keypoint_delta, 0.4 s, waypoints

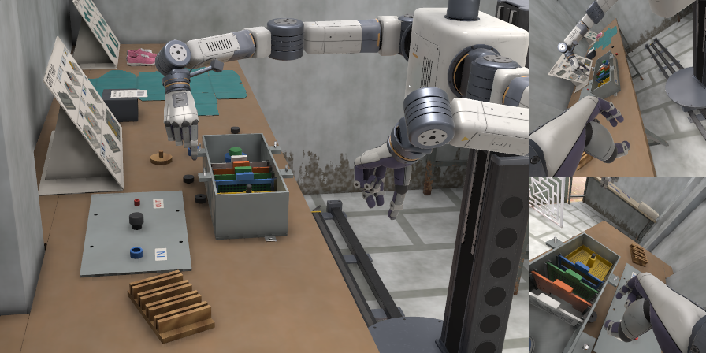R -152 614 1543, 12 99 2, 16 0 -99, 28, tips 15 17 124, 15 76 125, 6 43 74, -10 40 66, -22 40 59. L 221 532 1100, -1 100 0, 43 0 -90, 35, tips 15 -22 125, 24 -71 125, 6 -72 126, -10 -40 66, -21 -39 59. Base. Camera 752, 1 40 92, 100 -3 0

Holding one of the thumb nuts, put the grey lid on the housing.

R513619501499500507502501498t500500500i501500500m499500500r500500500l500500500 L500500500501500496497500504t500500500i500499500m500500500r500500500l500500500 B500500500
